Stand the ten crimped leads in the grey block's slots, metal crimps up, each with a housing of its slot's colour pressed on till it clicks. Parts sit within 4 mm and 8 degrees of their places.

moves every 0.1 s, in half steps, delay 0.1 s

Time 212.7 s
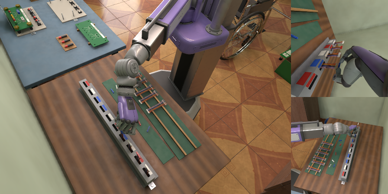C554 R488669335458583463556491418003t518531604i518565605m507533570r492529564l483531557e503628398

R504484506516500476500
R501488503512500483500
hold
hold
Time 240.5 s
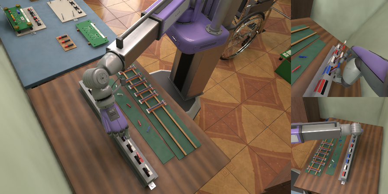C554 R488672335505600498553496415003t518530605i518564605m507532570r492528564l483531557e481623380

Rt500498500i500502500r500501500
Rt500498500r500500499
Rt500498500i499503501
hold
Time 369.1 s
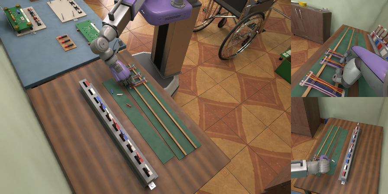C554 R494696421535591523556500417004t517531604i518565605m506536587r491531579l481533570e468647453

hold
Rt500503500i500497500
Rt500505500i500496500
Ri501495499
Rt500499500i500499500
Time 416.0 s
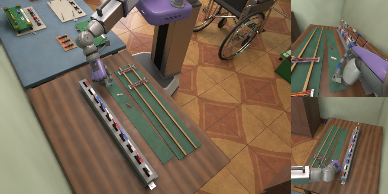C554 R471690408547588502510497401004t518530604i518564605m506533576r492529569l483531561e454644456

hold
B501498500
B502492500
R499498502 B502488500
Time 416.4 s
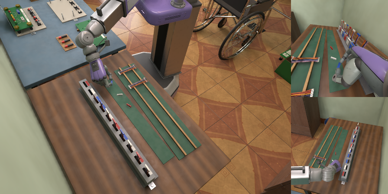C554 R471690408547588502510497401004t518530604i518564605m506533576r492529569l483531561e453644456

hold
hold
hold
hold
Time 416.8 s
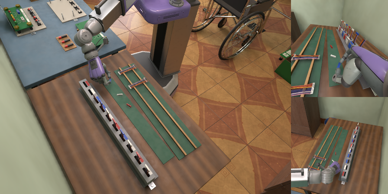C554 R469690410547588502510497401004t518530604i518564605m506533576r492529569l483531561e452644458

hold
R503482503499500508500
R507470504498500518500
R509462505497500528500
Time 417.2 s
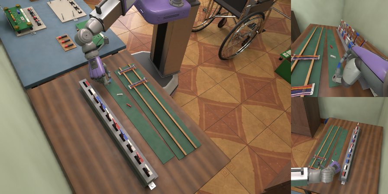C554 R469688410544590502510497401004t518530604i518564605m506533576r492529569l483531561e452643458

R509466505494500536500
R509474503493500540500
R510480501495500540500
R508484501495502540500
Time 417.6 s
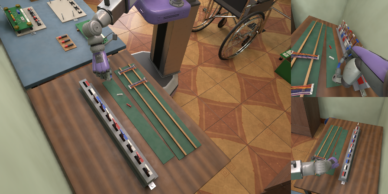C554 R470683411522597499511496401004t518530604i518564605m506533576r492529569l483531561e462634461

R506488500495502540500
R506492500495500540500
R506498500495500540500
R506502500495500540500
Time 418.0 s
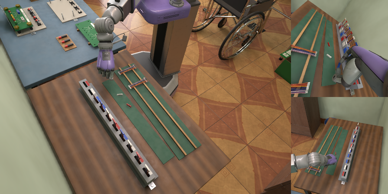C554 R470681410499600496511496401004t518530604i518564605m506533576r492529569l483531561e473630463

R506506500495500540500t499504498i501497499r500500498
R507510498495500540500
R505514497495500540500
R505518497495500540500
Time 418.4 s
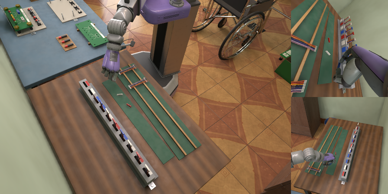C554 R470683409469595493513496401003t517530604i518565605m506533576r492529569l483531561e484632464

R504522499495500540500
R504524499495500540500
R504528501495500540500
R504530499494500542500
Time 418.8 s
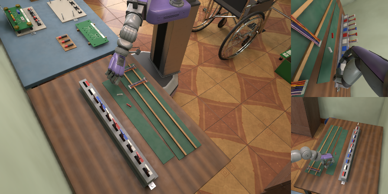C554 R470687409445583490513497401003t517531604i518565606m506533576r492529569l483531561e494639465

R504532499494500542500
R502532501496500539500
R502530501497500535500
R501518503497500522500
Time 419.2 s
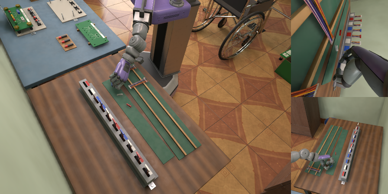C554 R470693408426566487514497401003t517531604i518565606m506533576r492529569l483531561e503649466

R500506500499500510500
hold
hold
R499498502
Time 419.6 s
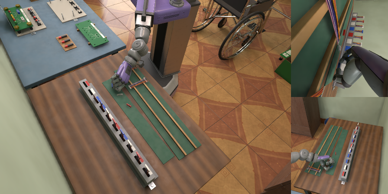C554 R470694408421560487514497401003t517531604i518565606m506533576r492529569l483531561e506654466

hold
Rt501503498i500496498
hold
hold
R499506502
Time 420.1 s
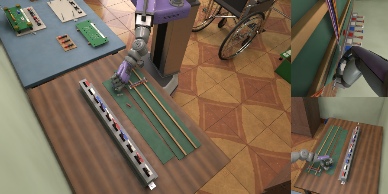C554 R471694408421560487514497401003t518531604i518565605m506533576r492529569l483531561e506654466

R499512502
R499514502
R497510501
hold
